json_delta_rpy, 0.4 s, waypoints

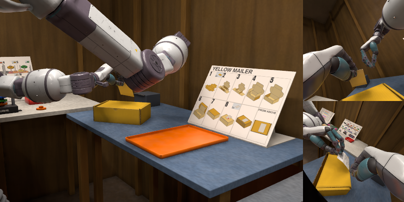R 772 -99 180, -18 19 -97, 10 98 17, 0, tips 19 57 151, 31 63 154, 6 62 153. L 676 -24 190, 85 -3 -53, -53 -17 -83, 0, tips 21 -50 153, 30 -64 155, 6 -68 154. Base. Camera -427 -907 362, 83 53 -19, 54 -84 0

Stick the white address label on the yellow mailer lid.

{"right": {"position": {"x": 0.0, "y": 0.3, "z": -0.7}, "thumb": {"thumb_x": 6.2, "thumb_y": 26.6, "thumb_z": -13.7}, "index": {"index_x": -3.0, "index_y": -21.5, "index_z": -10.6}, "middle": {"middle_x": 0.6, "middle_y": -8.8, "middle_z": -4.9}}, "left": {"position": {"x": 6.0, "y": 0.7, "z": -14.4}, "rotation": {"roll": -6.0, "pitch": -1.2, "yaw": 4.2}, "thumb": {"thumb_x": 1.9, "thumb_y": -11.9, "thumb_z": -4.0}, "index": {"index_x": -0.6, "index_y": 9.4, "index_z": -3.6}, "middle": {"middle_x": -0.4, "middle_y": 2.9, "middle_z": -1.1}}, "base": {"forward": 0.1, "left": 0.1, "turn_left": 0.0}}
